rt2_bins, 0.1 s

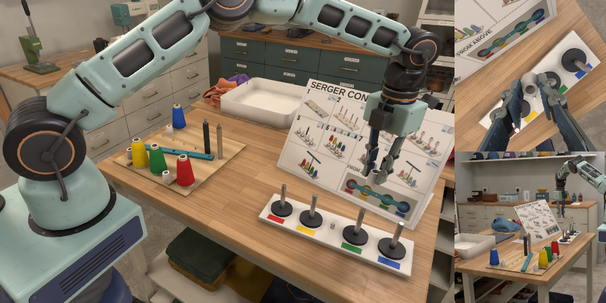R 517 -421 168, 0 0 -100, -44 -90 0, 24. Base. Camera -137 -479 597, 67 50 -54, 58 -81 -3

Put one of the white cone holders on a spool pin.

0 116 112 127 128 128 126 230 128 128 128
